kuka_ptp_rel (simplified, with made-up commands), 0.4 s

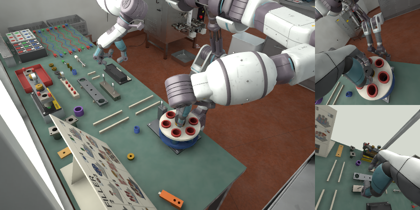R joints 118 30 -90 118 58 -101 104, 659 -1 223, 0 0 -100, 94 -34 0, 26, tips 24 26 134, 25 90 136, 9 54 93. L joints 125 66 -114 102 128 -85 -109, 562 359 113, 1 -1 -100, 73 68 0, 37, tips 20 -30 153, 34 -86 154, 9 -87 154. Torso joints 472. Base. Camera 1019 753 710, -48 -57 -67, -78 62 3

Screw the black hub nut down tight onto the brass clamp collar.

R: PTP_REL {A1 -0.25, A2 -0.06, A3 -0.19, A4 -0.10, A5 -0.14, A6 0.14, A7 0.05}
R: GRIP(25.9)
L: PTP_REL {A1 1.74, A2 -8.12, A3 -3.22, A4 2.24, A5 -11.55, A6 -14.23, A7 -31.76}
L: GRIP(22.1)
SET_torso({t1 1.7})
